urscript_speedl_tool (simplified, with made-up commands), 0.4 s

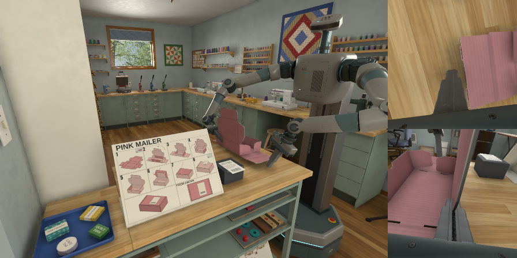R 194 489 1270, 35 31 -88, -93 1 -37, 3. L 402 512 953, -31 92 24, -34 -35 87, 0. Base. Camera 544, 0 30 95, 100 1 0

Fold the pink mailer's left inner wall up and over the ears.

right: speedl(in_tool([-0.001, 0.000, 0.000, 0.00, 0.00, 0.00]), a=5)
right: rq_move(254)
left: speedl(in_tool([0.007, 0.059, -0.033, -0.05, 0.00, -0.01]), a=5)
left: rq_move(255)
set_base([0.000, 0.000, 0.000])
